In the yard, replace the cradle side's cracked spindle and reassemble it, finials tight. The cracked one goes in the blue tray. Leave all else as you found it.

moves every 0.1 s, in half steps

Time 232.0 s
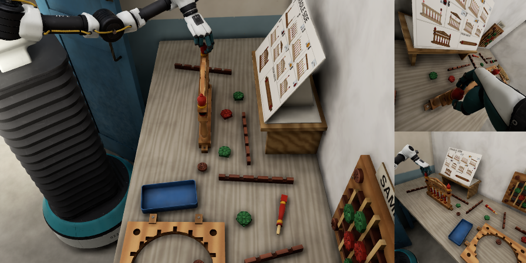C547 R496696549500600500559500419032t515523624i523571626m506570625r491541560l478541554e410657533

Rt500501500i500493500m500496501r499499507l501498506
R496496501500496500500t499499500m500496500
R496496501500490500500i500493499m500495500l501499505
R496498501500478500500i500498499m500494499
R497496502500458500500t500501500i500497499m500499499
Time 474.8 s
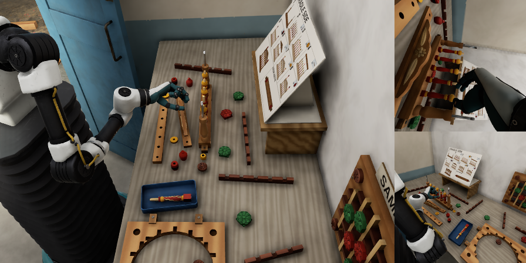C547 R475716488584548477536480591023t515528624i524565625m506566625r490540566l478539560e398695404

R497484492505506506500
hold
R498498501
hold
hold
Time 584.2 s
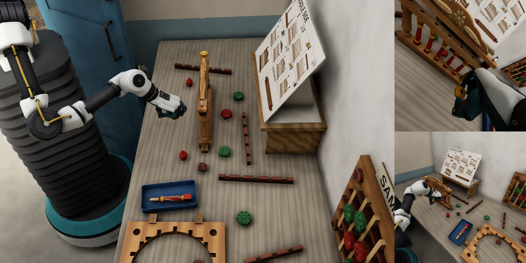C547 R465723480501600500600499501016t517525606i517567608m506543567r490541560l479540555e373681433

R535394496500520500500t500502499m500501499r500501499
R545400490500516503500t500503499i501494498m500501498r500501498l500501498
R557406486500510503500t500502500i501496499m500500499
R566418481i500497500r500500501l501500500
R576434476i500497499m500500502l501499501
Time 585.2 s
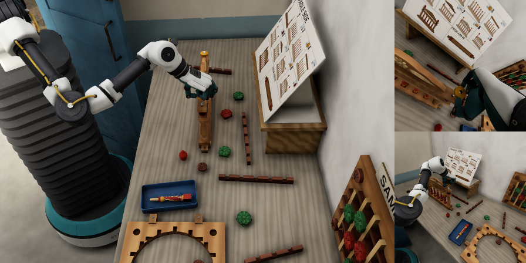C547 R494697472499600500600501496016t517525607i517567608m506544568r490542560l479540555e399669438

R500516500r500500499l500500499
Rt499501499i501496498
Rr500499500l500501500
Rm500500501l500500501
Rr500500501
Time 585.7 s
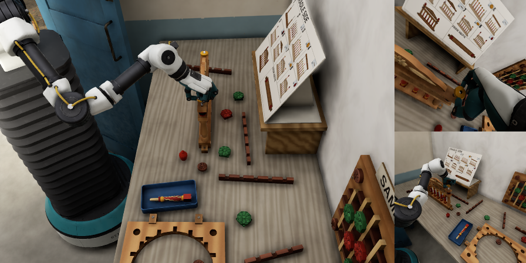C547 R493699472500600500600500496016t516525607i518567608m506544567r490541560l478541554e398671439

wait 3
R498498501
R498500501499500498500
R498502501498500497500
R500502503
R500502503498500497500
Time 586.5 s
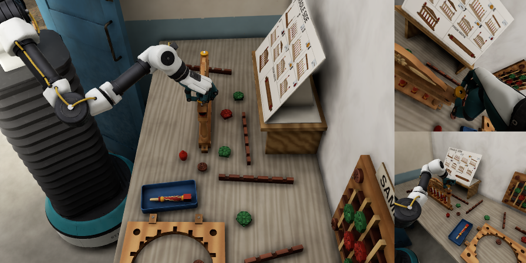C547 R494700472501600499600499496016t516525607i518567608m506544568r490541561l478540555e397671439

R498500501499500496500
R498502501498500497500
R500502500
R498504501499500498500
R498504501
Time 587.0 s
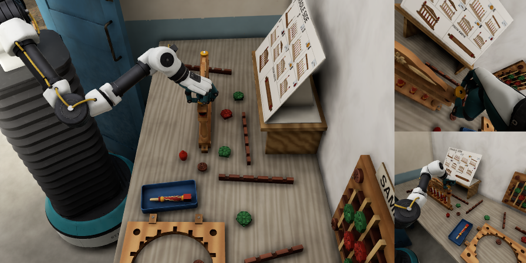C547 R494701471504600497600496496016t516525607i518567608m506544568r490541561l478540555e397673439

R498504501
R498506501
R498508504
R498508504
R498508501
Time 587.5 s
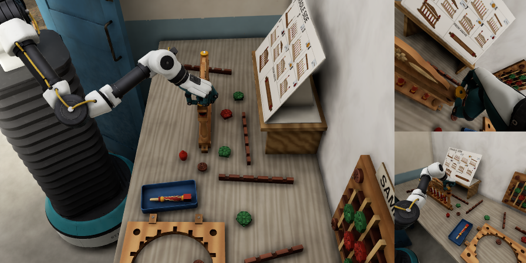C547 R494704472504600497600496496016t516525607i518567607m506544568r490541561l478540555e396674440

R498508501
R498510501
R498508501
R498506501
hold
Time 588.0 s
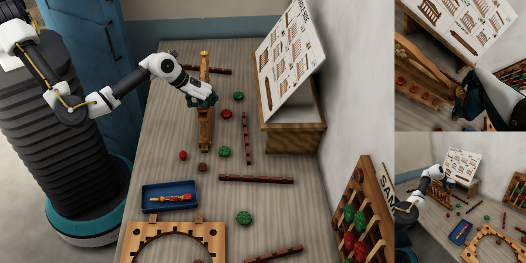C547 R494706471504600497600496496016t516525607i518567607m506544568r490541561l478540555e395675441

hold
R498496501
hold
hold
hold
hold
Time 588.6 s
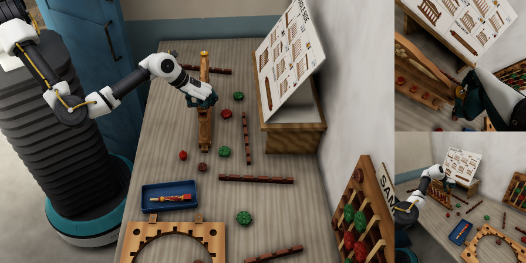C547 R494706471504600497600496496016t516525607i518567607m506544568r490541561l478540555e395675441

hold
R500498503i500498500
Rt500501500i500499500
Rt500498500i500502500
Rt500495500i500504499
Rt499492501i499508499m500500501r500500501l500500501
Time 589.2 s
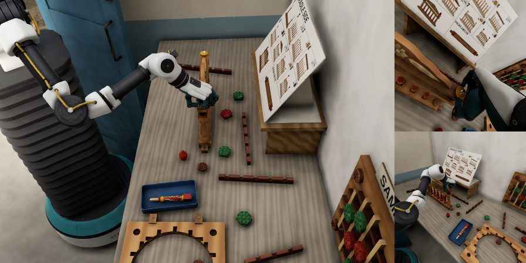C547 R494706471504600497600496496019t516523606i517569608m506544568r490541561l478540555e395675441

Rt499492501i499508500m500499504r500499503l501499502
Rt500497500i499505500m500499505r500498503l501499503
Rr500499503
R497490502m500500503r500500502l500500502
R498476501r500500502l500500502
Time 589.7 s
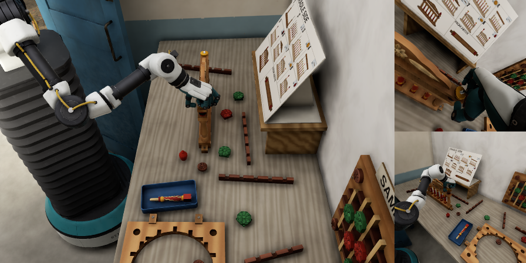C547 R494706472504600497600496496028t516517607i516576607m506543573r490540564l479539558e395675441

R498458501
R498444501r500500501
R498440501
R498446501
R497462502
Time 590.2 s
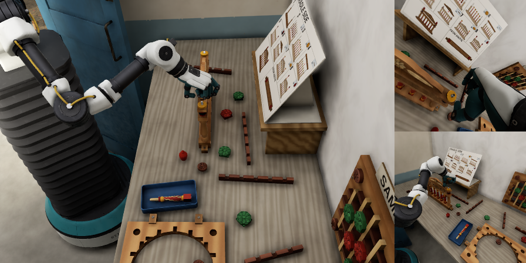C547 R494694471504600497600496496028t516517607i516576607m506543574r490540566l479539559e398669437

hold
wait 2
Ri500501502
Rt501497507i500506510m499501510
Rt502487515i502517517m499510531
Rt500477516i505524514m499538547
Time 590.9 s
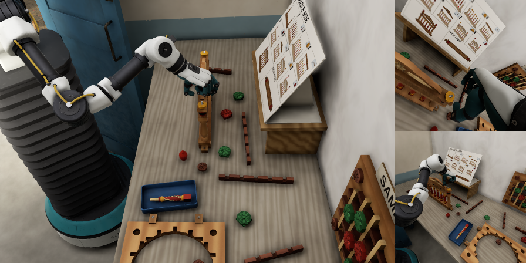C547 R494692471504600497600496496035t517513614i516584618m505544586r490540566l479539559e399668436

Rt500476510i505519507m501554541
Rt499484502i503508501m501552520
R500496503t498492499i504505499m501529503
Rm500514499
hold
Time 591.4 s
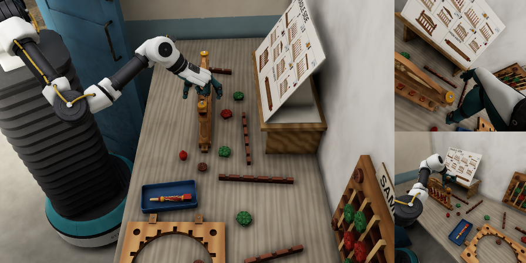C547 R494692471504600497600496496096t515489623i523605624m506603625r490540566l479539559e399668437

Rt500499500m500503500
hold
hold
hold
R499506486t500510501i500484501m500489500
R499518470t500512501i500483501m500488500
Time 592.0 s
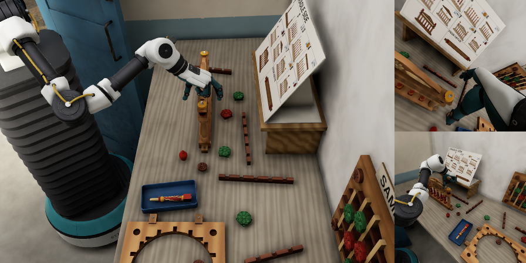C547 R494693469504600497600496496093t515491624i524597625m506601625r490540566l479539559e399667435

R497534451501500502500t500514501i500485501m500488500
R493548442502502503500t500510501i500487500m500488500
R482558448502502503500i500487500m500488500
R469566463502504503500t500503498i500489500m500488500
R454578480t500508499i500495500m500489500
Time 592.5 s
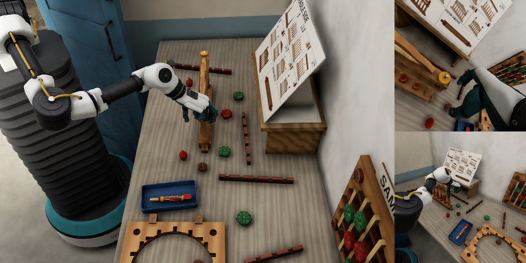C547 R490708457501600499600499494060t515505625i524577625m506582625r490540566l479539559e393654423

R444588490501500502500t500510500i500498500m500495500
R438592495501498502500t500511500m500495500
R438590495501498502500t500502500i500497500m500498500
R445582498501498502500t500503500i500499500
R456570499t500502500i500498500m500499500
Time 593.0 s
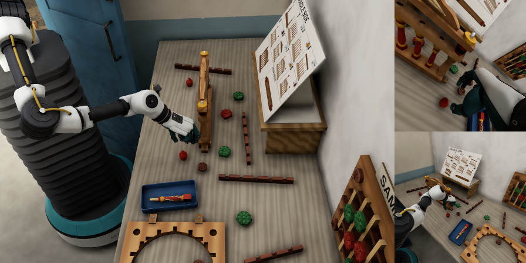C547 R475731455500600500600500495046t515514625i524575625m506576625r490540566l479539559e381661420

R474552503500498500500t500508499i499497499m500496499r500500498l500500498
R490534503t500502500i499500500m500499500r500500501l501500500
R500514503i500502500m500501500r500500501
Rl500500501
hold
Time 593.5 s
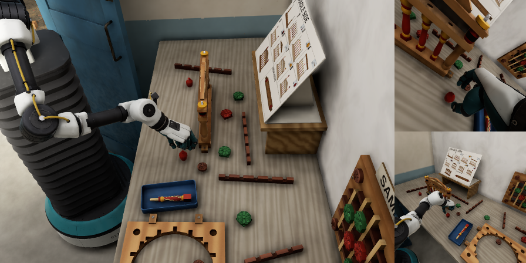C547 R473738455500600500600500496044t515517625i524576625m506576625r490540566l478539559e377669424

hold
hold
R500498503
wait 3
R498512501
R500528500
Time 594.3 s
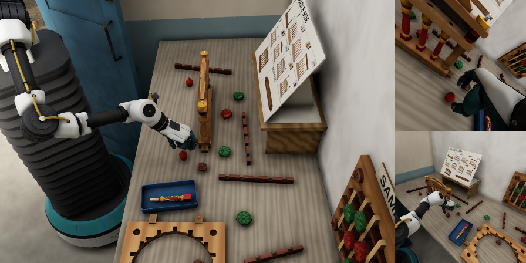C547 R473739456500600500600500496044t515517625i524576625m506576625r490540566l478539559e376671425

R500542500
R501546502
R498542501
R498530501
R498514501
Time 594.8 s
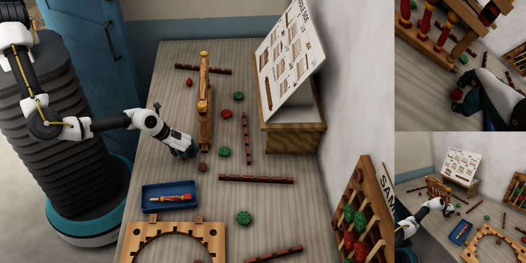C547 R473750455500600500600500496044t515517625i524576625m506576625r490540566l478539559e374680433

hold
R500498503
hold
hold
Rt500511500i500489500m500489500
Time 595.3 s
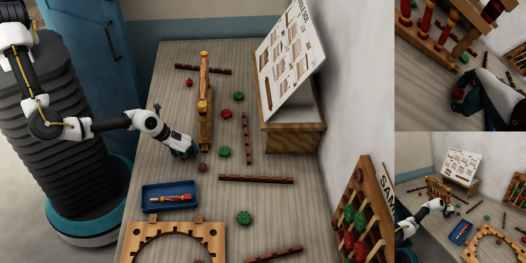C547 R473751455500600500600500496043t515517625i524576625m506576625r490540566l478539559e374681434

Rt500505499i500499500m500498500r500500499
Rt500505500i500497500m500497500r500500499
Rt500504500i500495500m500495500r499500500
Rt500503500i500496500m500495500r500500501
Rt500504500i500495500m500495500
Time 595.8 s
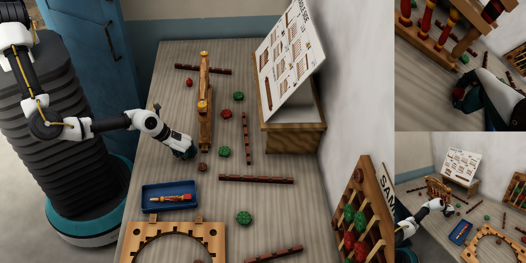C547 R473751455500600500600500496027t515525625i524568625m506568625r490540566l478539559e374681434

Ri500500499m500500499r501500500
Rt500505499i499498500m500499499r500500497l501500498
R498488501
R498474501t500506499i500497500m500497500r500500497l501500497
R501458502500498500500i500496499m500496499r500500497
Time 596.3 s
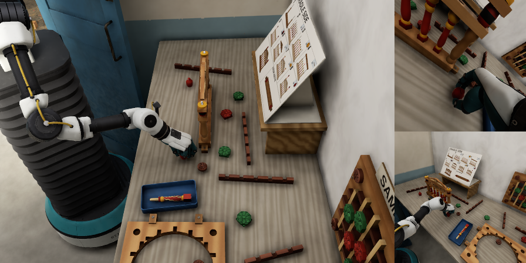C547 R473748455500600500600500496026t515527624i524568626m506568625r490540563l479539557e374679432

R508442501500496500500r500500497l500500498
R520426497500490500500l500501498
R538412496500484500500t501506498r500501498
R549406495500482500500
R559404497500480500500l500501499
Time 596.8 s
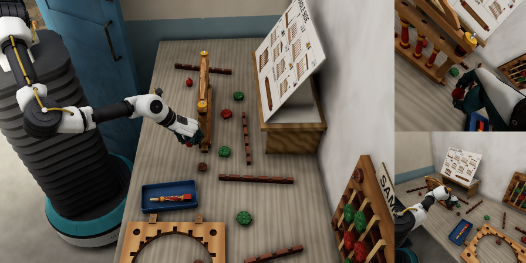C547 R481728454500600500600500508026t515526624i524567625m506567625r490541560l479540555e383662422

R560406499500482500500r499501499
R562404502500482500500
R556404507500482500500
R549406517500480500500
R535410528500480500500
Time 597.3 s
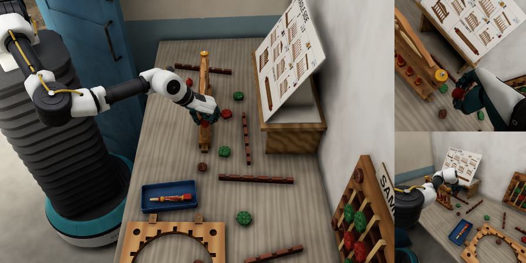C547 R496704456500600500597500525026t515526624i524567625m506567625r490541560l478541554e395650422

R517418545500478500500
R498428555500478500500
R484440564500478500500
R477456558500482500500
R479474547500486500500
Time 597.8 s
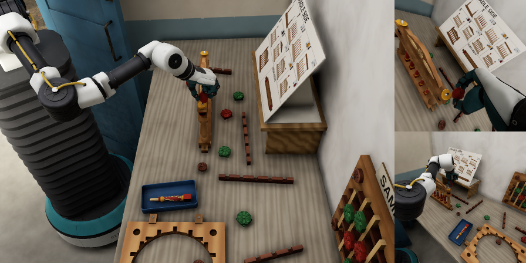C547 R495689470500600500591500542026t515526624i524567625m506567625r490541560l478541554e400649425

R485492530500492500500
R493510513
R498516504
hold
hold
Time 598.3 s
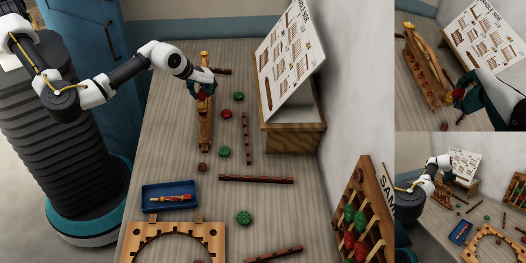C547 R494692472500600500590500544026t515526624i524567625m506567625r490541560l478541554e400652426

R497496502
hold
hold
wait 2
R498500501
R497502502
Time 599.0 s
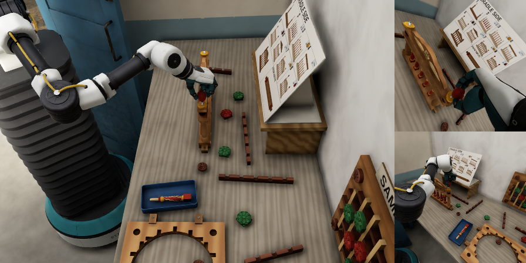C547 R493692472500600500590500544026t515526624i524567625m506567625r490541560l478541554e400652426

R494506502503500500500
R494506502
R496504501
R498504501
R498504501
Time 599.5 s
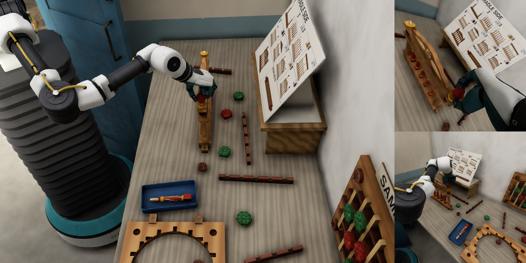C547 R493694472500600501590499544026t515526624i524567625m506567625r490541560l478541554e399651425

R500504503
R497504502
R497506502
R498504501
hold
